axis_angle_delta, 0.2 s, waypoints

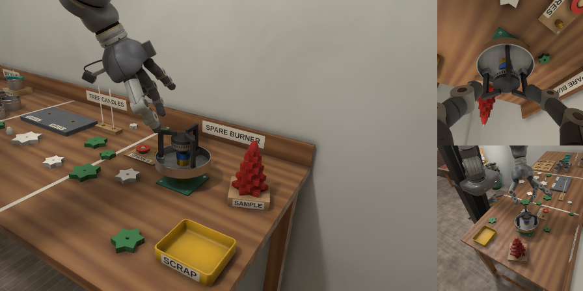R 543 -59 984, 33 -30 -89, 78 62 8, 59, tips 0 -51 176, 30 125 157, 0 32 178, -30 125 157. Camera 65 -576 1239, 74 52 -43, 59 -80 5

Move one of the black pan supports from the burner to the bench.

position: 0.0 0.0 -1.1; rotation: -0.30 -0.59 0.75 0.4; gripper: 4.0; thumb: 0.0 1.2 0.0; index: 0.0 0.0 0.0; middle: 0.0 -0.8 0.0; ring: 0.0 0.0 0.0
